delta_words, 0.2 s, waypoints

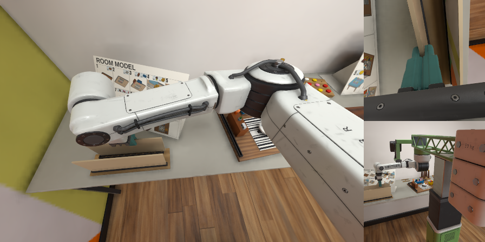R -175 408 177, 0 100 0, 8 0 -100, 4. Base. Head -3 57. Camera 560, 0 84 54, 100 0 0

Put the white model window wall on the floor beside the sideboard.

R right 43 up 16 away 1 cw 2 close 4 B500500500
